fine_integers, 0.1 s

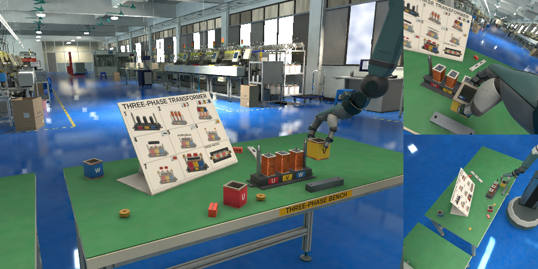R 191 -457 148, 36 -9 -93, -24 -97 1, 49, tips 14 12 125, 21 76 125, 4 77 125. Base. Camera 1109 147 416, -58 -78 -23, -80 60 -1
19053,-45677,14764,30133,-3666,5793,4938,1441,1211,12453,2058,7618,12537,401,7680,12541,0,0,0

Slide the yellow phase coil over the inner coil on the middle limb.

19366,-46242,15455,30135,-3659,5809,3491,1566,3305,12159,2097,6279,12246,425,6853,12345,-23,0,-3
